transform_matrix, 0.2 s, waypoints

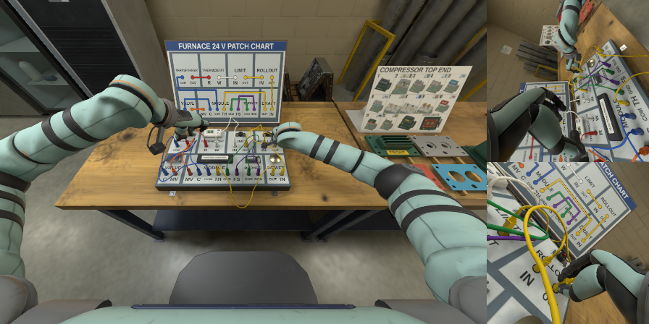R 603 -138 67, 15 -3 -99, 99 0 15, 3, tips 11 32 104, 20 44 105, 5 51 105. L 465 150 246, 29 19 -94, -55 84 0, 25, tips 13 -14 90, 13 -65 91, 5 -36 62. Base. Head 0 49. Camera 108 1 588, 60 0 -80, 0 -100 0
right matrix: 0.003 0.988 0.153 0.603 0.999 0.003 -0.034 -0.138 -0.034 0.153 -0.988 0.067; gripper: 0.003; thumb: 0.011 0.032 0.104; index: 0.020 0.044 0.105; middle: 0.005 0.051 0.105
left matrix: -0.783 -0.549 0.292 0.465 -0.515 0.836 0.190 0.150 -0.349 -0.001 -0.937 0.246; gripper: 0.025; thumb: 0.013 -0.014 0.090; index: 0.013 -0.065 0.091; middle: 0.005 -0.036 0.062
base: 0.000 0.000 0.000
head: 0.000 0.851

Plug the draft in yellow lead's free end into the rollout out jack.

right matrix: 0.004 0.989 0.147 0.604 0.999 0.001 -0.035 -0.140 -0.034 0.147 -0.989 0.061; gripper: 0.000; thumb: 0.014 0.047 0.098; index: 0.019 0.040 0.103; middle: 0.005 0.042 0.102
left matrix: -0.784 -0.548 0.291 0.466 -0.514 0.836 0.191 0.150 -0.348 0.000 -0.937 0.246; gripper: 0.024
head: 0.001 0.849
